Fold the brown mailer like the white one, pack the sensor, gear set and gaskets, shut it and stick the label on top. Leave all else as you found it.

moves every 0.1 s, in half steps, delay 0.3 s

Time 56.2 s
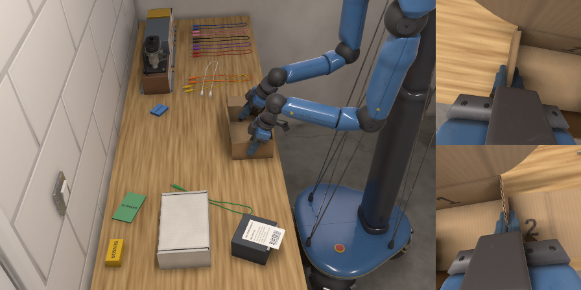C542 R512792621438578497495499600006e621740653 L518789564460592496497503600013e618739546

L501546503
R495504501500500500500 L495502501500500500510
hold
hold
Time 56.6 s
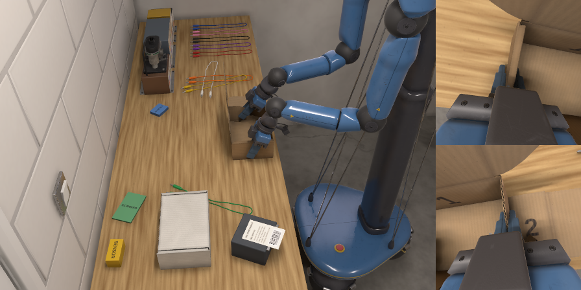C542 R512792621438578498495499600006e621740653 L518794564460592496496503600015e618739546

hold
hold
L502506497500500500496
hold
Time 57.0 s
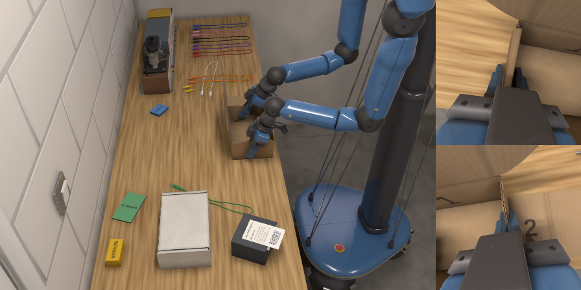C542 R511791621439579498495499600006e621740653 L517793565461592497497502600025e617740546

hold
hold
R499510497 L503500495496500500505
R502516497499500506500 L507496492494500499500
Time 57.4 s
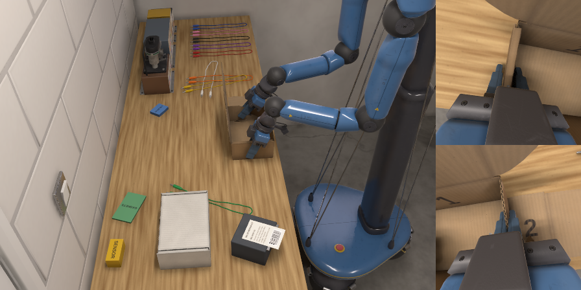C542 R511791621439579498495499600006e621740653 L517793565461592496497502600022e617740546

R501520498 L505496496
R503524499499502506500 L501498498
R502524501
hold
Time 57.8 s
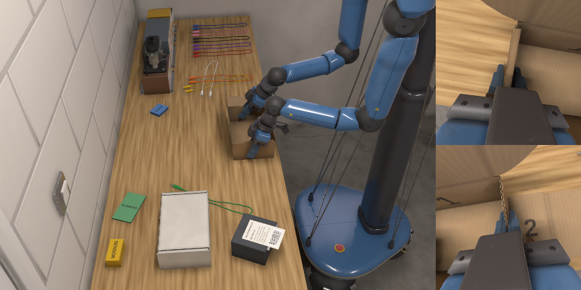C542 R511791621438578497494499600006e621740654 L518793564461592494496505600021e618739546

hold
hold
hold
L498502499498500499474
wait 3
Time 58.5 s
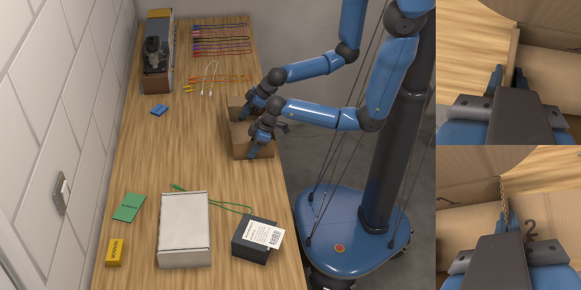C542 R511791621438578497493499600006e621740654 L518793564461592494496505600026e618740546

hold
hold
hold
hold
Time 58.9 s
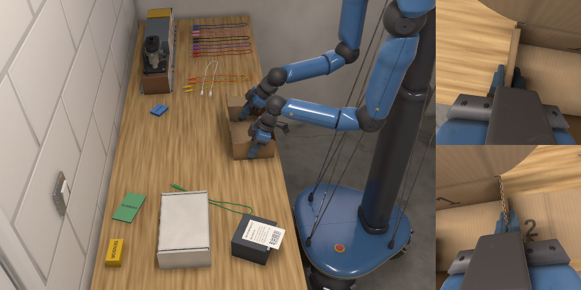C542 R511791621438578497493498600006e621740654 L518793563461592493496506600015e618739546

L501512498494500499496
L502520497493498500500
L502526497491498499496
L502534497
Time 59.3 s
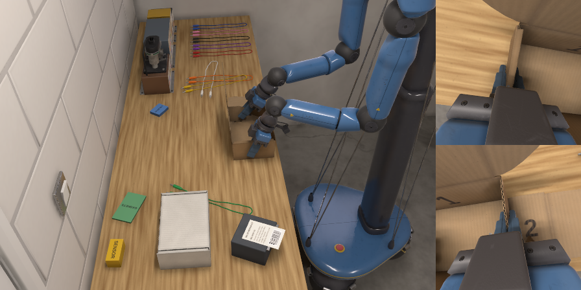C542 R511791621438578497493499600006e621740653 L518792564461592496496503600013e618740546

L502542497
L504546498
L504546498
hold
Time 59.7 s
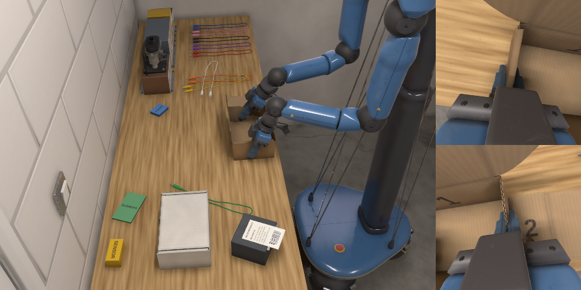C542 R511791621438578497493498600006e621740653 L518793563460592496496503600014e618739546

hold
L502540497
hold
hold
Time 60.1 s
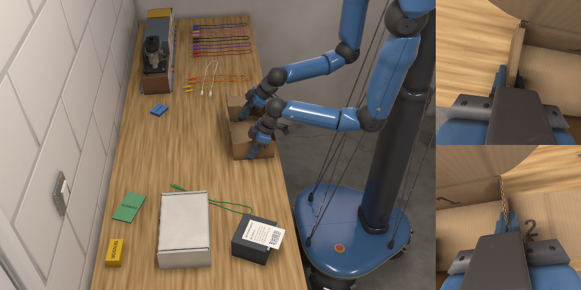C542 R511791621438578497493498600006e621740653 L518794563461592496495502600014e618739546

L502542497492500498508
L502544497
L502544497
hold
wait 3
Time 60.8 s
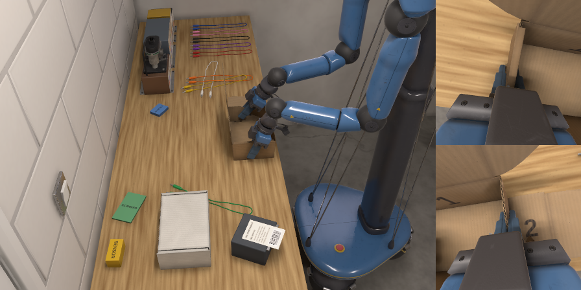C542 R511791621438578497493498600006e621740653 L518794563462592496495503600015e617739546

hold
L499530497494500503512
L499522497
L499512497
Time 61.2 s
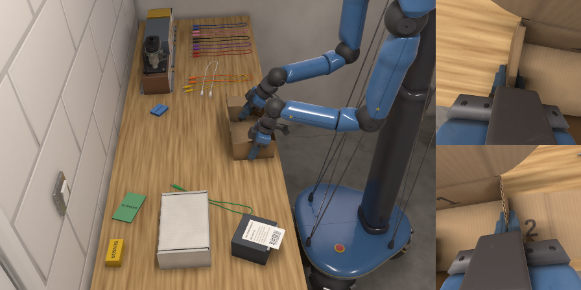C542 R511791621438578497493498600006e621740653 L519795563463593496496503600014e617739546

L499504497
L499496497
L500494500
L500496500
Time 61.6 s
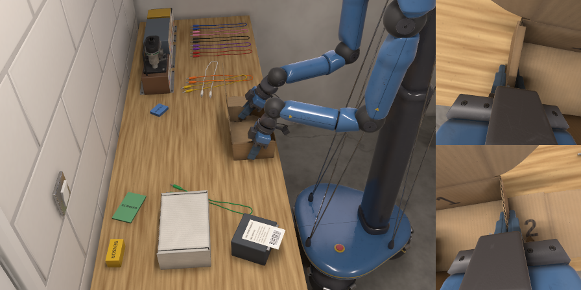C542 R511791621438578497493498600006e621740654 L519795563464593495496503600014e617740546

hold
hold
hold
L497502501500500500496
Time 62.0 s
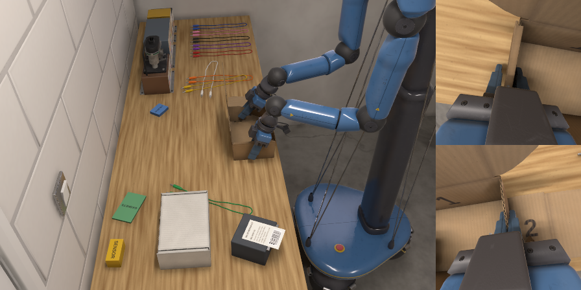C542 R511791621438578497493498600006e621740654 L519793563462592493496506600026e618740546

hold
hold
L498502499500500500496
hold
L498500499500500500496
